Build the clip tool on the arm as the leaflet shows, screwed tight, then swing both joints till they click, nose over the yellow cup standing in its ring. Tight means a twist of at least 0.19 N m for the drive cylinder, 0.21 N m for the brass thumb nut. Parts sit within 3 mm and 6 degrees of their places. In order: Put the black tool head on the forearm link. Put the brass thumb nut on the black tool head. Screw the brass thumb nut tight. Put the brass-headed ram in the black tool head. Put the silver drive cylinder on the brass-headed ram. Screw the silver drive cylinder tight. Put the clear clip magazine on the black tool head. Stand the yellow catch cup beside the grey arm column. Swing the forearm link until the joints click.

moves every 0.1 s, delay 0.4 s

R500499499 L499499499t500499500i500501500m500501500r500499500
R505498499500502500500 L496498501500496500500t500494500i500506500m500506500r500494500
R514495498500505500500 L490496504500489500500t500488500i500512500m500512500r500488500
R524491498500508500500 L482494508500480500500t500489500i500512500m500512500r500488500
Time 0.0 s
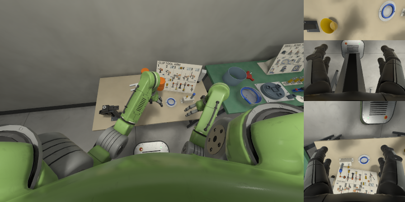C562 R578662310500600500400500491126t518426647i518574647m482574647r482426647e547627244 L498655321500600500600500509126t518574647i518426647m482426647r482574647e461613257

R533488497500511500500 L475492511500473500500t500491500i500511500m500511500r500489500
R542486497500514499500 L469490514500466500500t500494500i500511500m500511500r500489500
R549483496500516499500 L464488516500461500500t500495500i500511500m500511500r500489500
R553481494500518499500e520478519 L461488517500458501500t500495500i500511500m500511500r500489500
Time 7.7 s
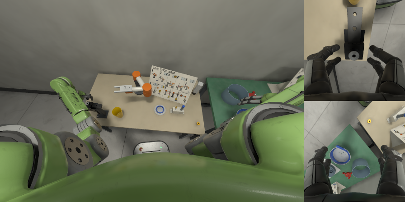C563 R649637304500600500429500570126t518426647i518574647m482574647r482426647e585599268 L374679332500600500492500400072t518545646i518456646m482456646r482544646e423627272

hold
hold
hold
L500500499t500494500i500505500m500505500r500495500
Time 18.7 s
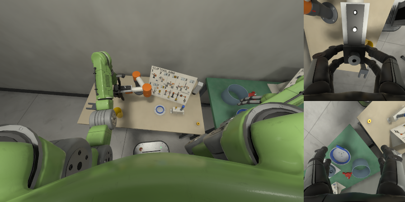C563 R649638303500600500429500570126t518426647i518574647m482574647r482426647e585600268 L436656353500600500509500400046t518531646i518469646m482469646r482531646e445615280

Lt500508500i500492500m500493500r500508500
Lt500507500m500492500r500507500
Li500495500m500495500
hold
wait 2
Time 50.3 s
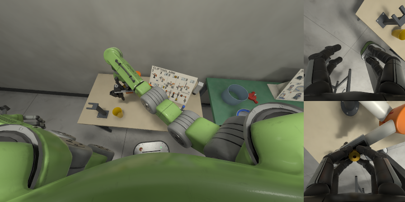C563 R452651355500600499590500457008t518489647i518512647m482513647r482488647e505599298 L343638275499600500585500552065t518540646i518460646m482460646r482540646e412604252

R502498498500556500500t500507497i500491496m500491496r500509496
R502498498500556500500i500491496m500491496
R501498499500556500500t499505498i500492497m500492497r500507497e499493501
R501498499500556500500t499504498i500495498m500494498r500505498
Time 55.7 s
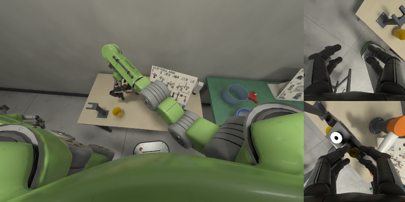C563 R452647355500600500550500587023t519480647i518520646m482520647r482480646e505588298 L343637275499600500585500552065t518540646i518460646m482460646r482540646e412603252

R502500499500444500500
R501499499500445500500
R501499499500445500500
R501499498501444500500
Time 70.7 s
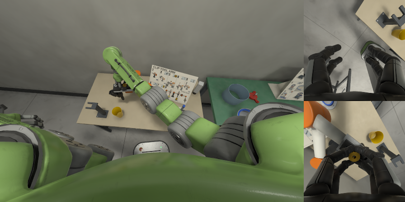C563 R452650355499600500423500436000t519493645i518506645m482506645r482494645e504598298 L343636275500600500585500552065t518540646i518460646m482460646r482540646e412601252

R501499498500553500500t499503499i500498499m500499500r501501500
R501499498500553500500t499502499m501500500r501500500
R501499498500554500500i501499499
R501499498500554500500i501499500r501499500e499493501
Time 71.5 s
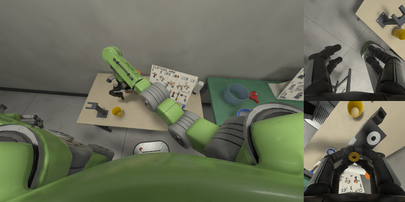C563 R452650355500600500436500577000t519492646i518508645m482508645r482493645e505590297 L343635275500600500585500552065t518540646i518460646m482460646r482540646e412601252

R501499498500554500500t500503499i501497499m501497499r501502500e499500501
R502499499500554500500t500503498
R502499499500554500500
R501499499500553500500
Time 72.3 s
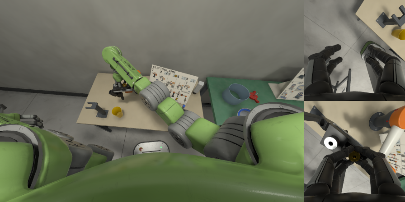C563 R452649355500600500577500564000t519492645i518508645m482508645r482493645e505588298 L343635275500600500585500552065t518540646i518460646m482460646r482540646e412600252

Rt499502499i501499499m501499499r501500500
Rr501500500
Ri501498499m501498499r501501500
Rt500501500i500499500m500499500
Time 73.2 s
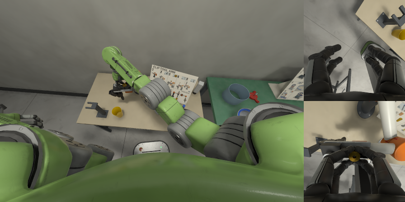C563 R452649355500600500599500513000t519492646i518509645m482508645r482493645e505584297 L343635275500600500585500552065t518540646i518460646m482460646r482540646e412600252

Rt499490500i500510501m500510501r500488501
R502499499t499492501i500511501r500487502
Rt500496501i500507501m500504501r500494501
Ri500502501r500499501
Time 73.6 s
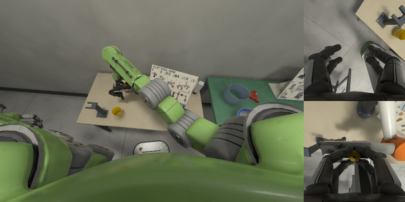C563 R452649355500600500599500513005t519489646i518510645m482511645r482491645e505584297 L343635275500600500585500552065t518540646i518460646m482460646r482540646e412600252

R501498499i500499500e499502501
R501497499
R502493499
R502489499500497501500i500499500
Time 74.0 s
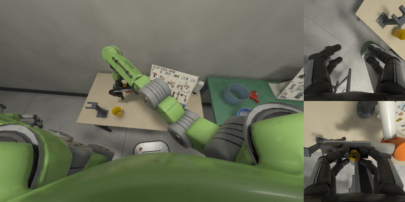C563 R452649355500600500599500513024t518481646i518521646m482519646r482479646e505585298 L343635275500600500585500552065t518540646i518460646m482460646r482540646e412600252

R502490498500485501500m500501500
R502492498500470500500
R501495499500457500500
R501497499500449500500
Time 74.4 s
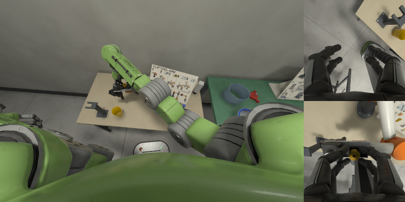C563 R452647355500600500599500514023t519481647i518520646m482519646r482480647e505584297 L343634275500600500585500552065t518540646i518460646m482460646r482540646e412600252

R501499499500447500500
R501499499500446500500
R501499499500446500500
R502499499500446500500
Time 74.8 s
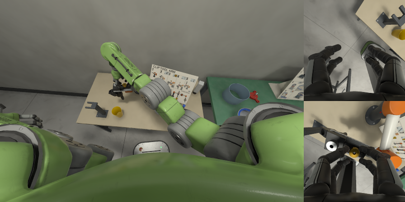C563 R452644355499600500582501558023t519481647i518519646m482520646r482480647e505584298 L343634275500600500585500552065t518540646i518460646m482460646r482540646e412600252

R502500498500446500500
R502500498500446501500
R501500498500446501500
R501499499500446500500
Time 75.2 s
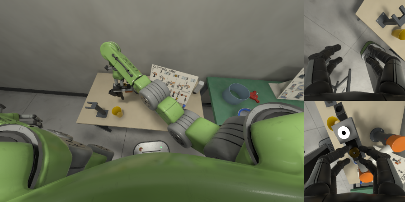C563 R452644355500600500517500599023t519481647i518519646m482520646r482480647e504587298 L343634275500600500585500552065t518540646i518460646m482460646r482540646e412600252

R502499499501446500500
R501499499500446500500
R502499499500446500500
R501499499500446500500
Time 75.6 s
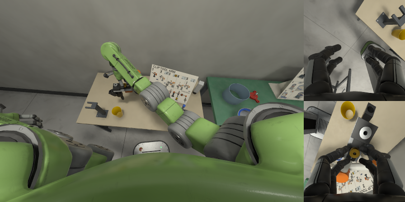C563 R452644355500600500442500581023t519481647i518519646m482520646r482480647e504591298 L343634275500600500585500552065t518540646i518460646m482460646r482540646e412600252

R502500498500446500500
R501499499500446501500
R502499499500446501500
R502499499500446500500
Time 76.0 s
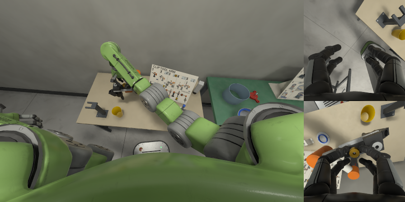C563 R452644355500600500401500516023t519481647i518519646m482520646r482480647e504594298 L343634275500600500585500552065t518540646i518460646m482460646r482540646e412600252

R501499499501446500500
R501499498501445500500
R501499498500445500500
R501499499500446500500
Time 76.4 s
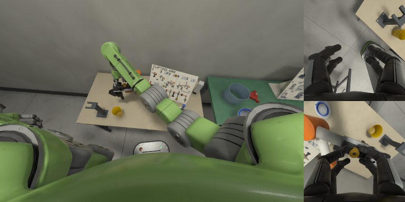C563 R452644355500600499419499441023t519481647i518519646m482520646r482480647e504596299 L343634275500600500585500552065t518540646i518460646m482460646r482540646e412600252

R501499499500446501500
R502499499500446501500
R502499499501446500500
R502499498501446500500
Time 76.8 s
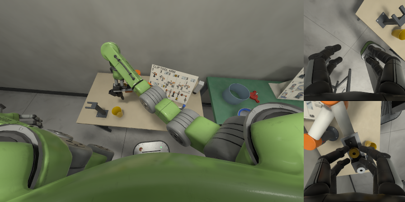C563 R452644355500600499485499401023t519481647i518519646m482520646r482480647e503599299 L343634275500600500585500552065t518540646i518460646m482460646r482540646e412600252

R502499498501446500500
R501499499500448500500
R501499499500453500500
R501499499500461500500
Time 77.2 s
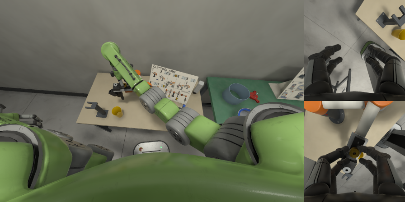C563 R452644355500600500560500420023t519481647i518519646m482520646r482480647e503601300 L343634275500600500585500552065t518540646i518460646m482460646r482540646e412600252

R502499498500477501500
R502499498500491501500
hold
hold
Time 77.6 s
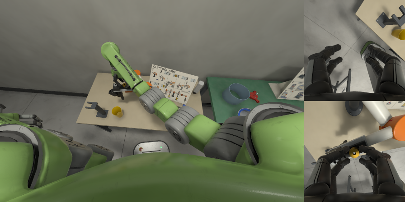C563 R452644355500600500598500479023t519481647i518519646m482520646r482480647e503602300 L343634275500600500585500552065t518540646i518460646m482460646r482540646e412600252

R501505498t500503500i500498500m500498500r500503500
R501510498t500505500i500496500m500496500r500505500
R501510498i500495500m500496500r500505500
R501506499t500505500i500495500m500496500r500505500
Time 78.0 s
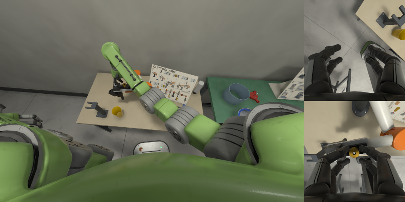C563 R452644355499600500600501493023t519481647i518519646m482520646r482480647e503603300 L343634275500600500585500552065t518540646i518460646m482460646r482540646e412600252

Rt500505500i500495500m500496500r500505500
Ri500495500m500496500r500505500
Rt500503500m500496500
Rt500501499i500498499m500499499r500502499
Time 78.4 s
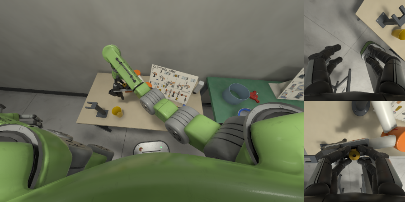C563 R452648355499600500600501493014t519485646i518516646m482516646r482485647e503605299 L343634275500600500585500552065t518540646i518460646m482460646r482540646e412600252

Rt500506497i500490496m500492497r500509496
R502500499500503500500t500511495i500484493m500486494r500516493
R502499499500515500500i500484493
R502499498500530500500t499508497i500486494m500491496r500510496
R501499498500543500500t499507497i500488494m500493496r500506497
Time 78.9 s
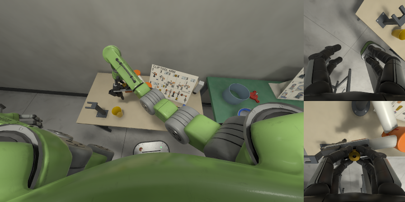C563 R452648355499600500600501493007t519489647i518513647m482512646r482489647e503605299 L343634275500600500585500552065t518540646i518460646m482460646r482540646e412600252

R501499499500550500500i500489495m500493497r500505498
R501499498500553500500r500505497
R501499498500554500500m500492496r500506497
R501499499500554500500i500488495
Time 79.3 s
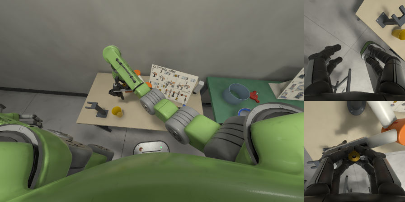C563 R452649355500600500596500471002t519492645i518510646m482508644r482495645e503605299 L343634275500600500585500552065t518540646i518460646m482460646r482540646e412600252

R502499499499554500500
R502499498499554500500i500489495
R502499498500554500500e499495501
R502499498500554500500
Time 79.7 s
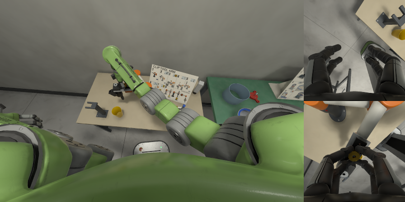C563 R452649355500600500550500414002t519492646i518510646m482507644r482494645e504603299 L343634275500600500585500552065t518540646i518460646m482460646r482540646e412600252

R501498498500554500500
R501499498500554500500i500492497m500492497r500507498
R502499498500554500500
R502499498500554500500e499494501
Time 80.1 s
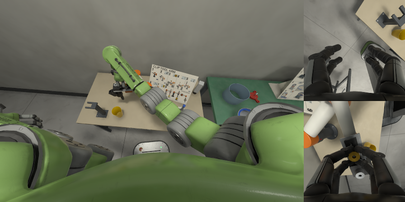C563 R452649354500600500475500403000t519492645i518508645m482507644r482494645e504600298 L343634275500600500585500552065t518540646i518460646m482460646r482540646e412600252

R501499499500554500500r500506498
R501499499500554500500t499505498i500493497m500493497r500505498
R501499499500554501500i500494497m500494497r500504498
R501499499500554501500t499504499i500495498m500495498r500503499
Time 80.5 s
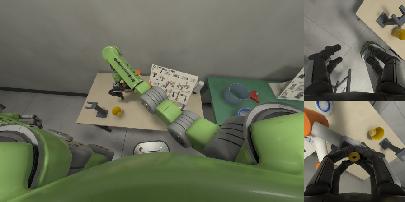C563 R452649354500600500414500449000t519492645i518508645m482507644r482494645e504598298 L343634275500600500585500552065t518540646i518460646m482460646r482540646e412600252

R501499499499554500500i500496498
R502499499499554500500m500496498r500502499e499493501
R501499498500554500500t500503498i500497498m500497498
R501499498501554500500t500502499i500497499m500498499r500501500
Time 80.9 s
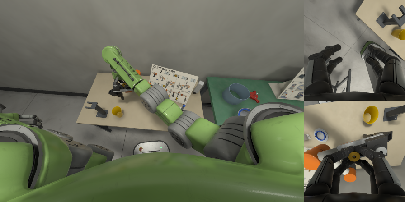C563 R452649355500600500403500525000t519492645i518508645m482507644r482494645e504595298 L343634275500600500585500552065t518540646i518460646m482460646r482540646e412600252

R501499499500554500500i500498499m500499499e500495500
R502499499500554500500t499503499i500495499m500496499r500502500
R502499499500554500500i500495498m500495498r500503499
R501499499500554500500r500502499
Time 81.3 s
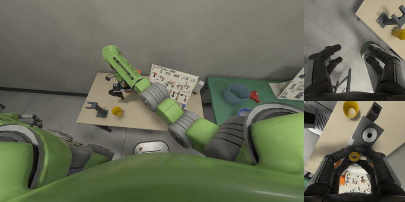C563 R452648355500600499450500586000t519493646i518509645m482507644r482493645e504591298 L343634275500600500585500552065t518540646i518460646m482460646r482540646e412600252

R501499499500554500500i500496498m500496498
R501499499500553500500t499502499i500497499m500497499r500501500
R502499499501552500500i500498499m500498499
R502499499501548500500r500501500
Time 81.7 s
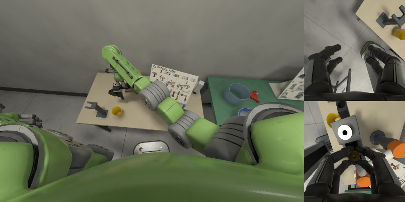C563 R452648355500600499525500597000t519492646i518509646m482508645r482493646e505588298 L343634275500600500585500552065t518540646i518460646m482460646r482540646e412599252

R501500498500539500500
R502500499500523500500
R502499499t500502499m500499499
Ri500498500r501500500
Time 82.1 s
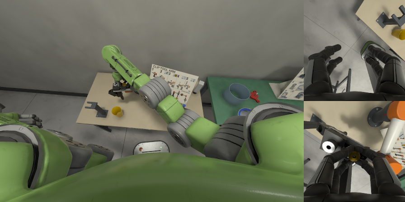C563 R452648355500600500586500552001t519492646i518509646m482507645r482493646e505582298 L343634275500600500585500552065t518540646i518460646m482460646r482540646e412599252

R502499499500500500500
Rm500498499
hold
Rt500501500i500500499m500499500e499503501
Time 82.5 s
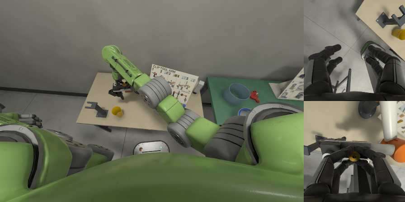C563 R452648355500600500599500517001t519492646i518509646m482508645r482493646e505582298 L343634275500600500585500552065t518540646i518460646m482460646r482540646e412599252

Rt500499500i500501500m500501500r500499500
Ri500502500m500502500
Rt500498500i500503500m500503500r500498500
Rt500497500i500504500m500503500r500497500
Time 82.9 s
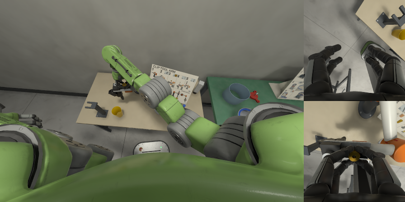C563 R452648355500600500599500517001t519492646i518509646m482508644r482492646e505582298 L343634275500600500585500552065t518540646i518460646m482460646r482540646e412599252

Rt500493500i500507500m500507501r500492500
Rt499490500i500510500m500509501r500488500
Ri500508501m500507502r500487501
Rt499496501i500504501r500492501
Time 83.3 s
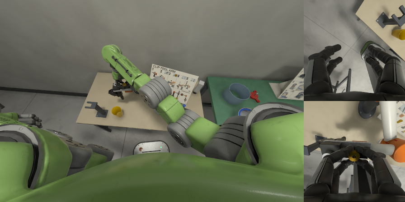C563 R452648355500600500599500517003t519491646i518510646m482509644r482491646e505582298 L343633275500600500585500552065t518540646i518460646m482460646r482540646e412599252

Rr500498501
R501498498m500501500r500502500
R501497498i500499500
R501494498
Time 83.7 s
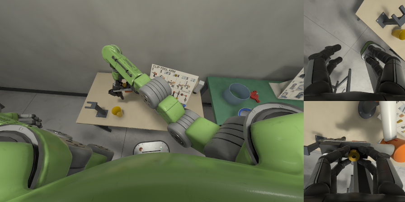C563 R452648355500600500599500517022t519481646i518519646m482517646r482481646e505582298 L343633275500600500585500552065t518540646i518460646m482460646r482540646e412599252

R501490499500497500500
R501489499500484500500
R502491499500469500500
R502495499500457500500
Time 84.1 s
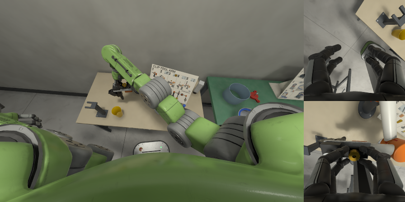C563 R452647355500600500599500517024t518480647i518520647m482519646r482480647e505582297 L343633275500600500585500552065t518540646i518460646m482460646r482540646e412599252

R502498499500449500500
R501500498500446501500
R501499498500445501500
R502500499500445500500
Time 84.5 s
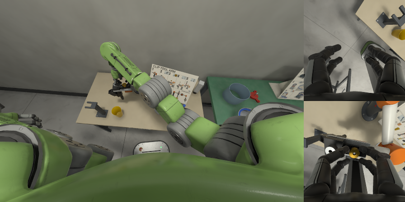C563 R452644355500600500592500538023t518480647i518519647m482519646r482480646e505581298 L343633275500600500585500552065t518540646i518460646m482460646r482540646e412599252

R502499499501445500500
R502499499500445500500
R501499498500445500500
R501499499500445500500
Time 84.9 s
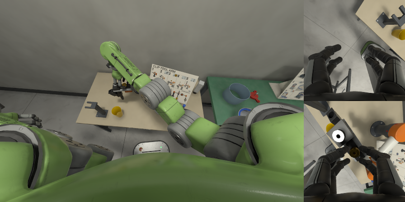C563 R452643355499600500540501592023t518480647i518519647m482519646r482480646e505585298 L343633275500600500585500552065t518540646i518460646m482460646r482540646e412599252

R501500499500445501500
R501499499500444501500
R502499499500444500500
R502499499500445500500
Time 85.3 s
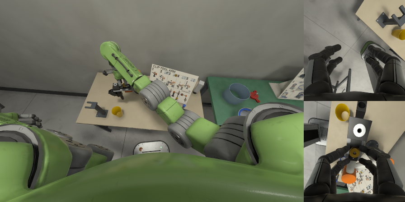C563 R452643355500600500462500592023t518480647i518519647m482519646r482480646e504588298 L343633275500600500585500552065t518540646i518460646m482460646r482540646e412599252

R501499499500445500500
R501499499501445500500
R501499498501446500500
R502500498500452500500
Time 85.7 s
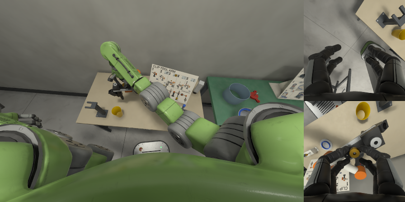C563 R452643355500600500407500536023t518480647i518519647m482519646r482480646e504591298 L343633275500600500585500552065t518540646i518460646m482460646r482540646e412599252

R502500498500460500500
R502499499500476500500
hold
hold
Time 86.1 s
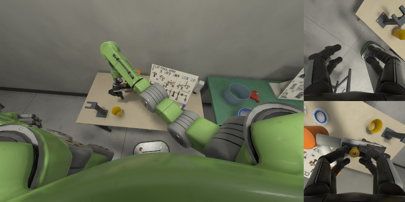C563 R452643355500600500409500459023t518480647i518519647m482519646r482480646e504595298 L343633275500600500585500552065t518540646i518460646m482460646r482540646e412599252

hold
R501505499t500506500i500495500m500496500r500505500
R501511499
R501511499t500506500i500495500m500496500
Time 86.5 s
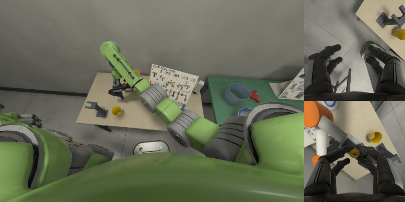C563 R452643355500600500431500428023t518480647i518519647m482519646r482480646e504596299 L343633275500600500585500552065t518540646i518460646m482460646r482540646e412599252

R501507498t500506500i500495500m500496500r500505500
Ri500495500m500496500r500505500
Rm500496500
R501500499i500497500m500496500r500503500
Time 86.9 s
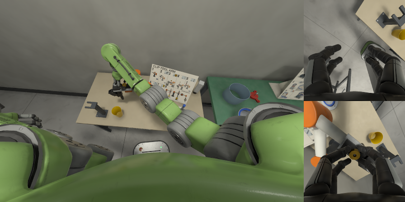C563 R452647355500600500431500428014t518485647i518516647m482516646r482484646e504597299 L343633275500600500585500552065t518540646i518460646m482460646r482540646e412599252

Rt500506497i500492496m500494497r500507497
Rt500510495i500486493m500488494r500514494
R501500499500502501500r500513494
R501499499500515501500t500504498i500494498m500495498r500507497
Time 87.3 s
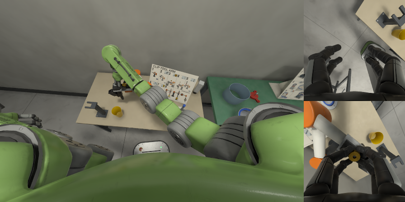C563 R452648355500600500431500428006t518490647i518512647m482512646r482488647e504598298 L343633275500600500585500552065t518540646i518460646m482460646r482540646e412599252

R501498498500531500500i500497499
R501498498500544500500t500504499i500496499
R501499499500551500500i500495498m500494498r500506497
R502499499500554500500t500506498i500494498m500493498r500508497
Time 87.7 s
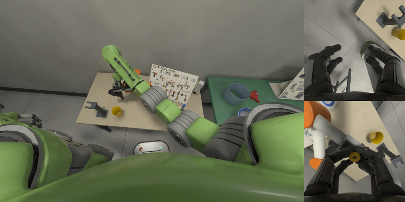C563 R452648355500600500428499430000t519493645i518507645m482509645r482491645e504598298 L343633275500600500585500552065t518540646i518460646m482460646r482540646e412599252

R502499498500554500500i500493497m500492497
R502499499500555500500t499506498m500493497
R501499499500555500500t499503499i500496499m500496499r500503499
R501498499500555500500i500497499m500497499
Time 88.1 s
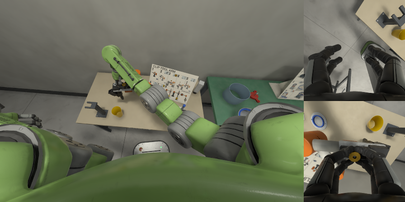C563 R452648355500600500401500488000t519493646i518508645m482509645r482492645e504595298 L343633275500600500585500552065t518540646i518460646m482460646r482540646e412599252

R502499499500555500500t499502499i500499500m500498499r501500500e500493500
R502499499500555500500t500502499i500502501m500498499r500498500
R502500499500555500500i500501500m500496499
R502500498500555500500t500500499
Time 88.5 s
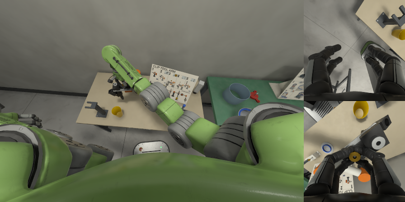C563 R452648355500600500422500562000t519493646i518507645m482510646r482493645e504591298 L343633275500600500585500552065t518540646i518460646m482460646r482540646e412599252

R502499498500554500500m500497499r500501500
R502499498500548500500t500504499i500499500m500496499
R502500499500540500500t500506498i500496498m500489496r500507498
R502500498500524500500t500509497i500492496m500484494r500510496
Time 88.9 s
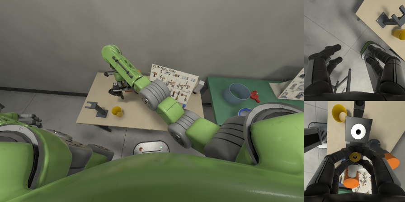C563 R452648355500600500490500599000t519493646i518507645m482512646r482493645e505587298 L343633275500600500585500552065t518540646i518460646m482460646r482540646e412599252

Rt500504498i500494498m500491497r500505498
Rt500501499i500498499m500496498r500501499
Rm500497499r500500501
R501499498500502500500t500499500i500501500m500498499r500499500
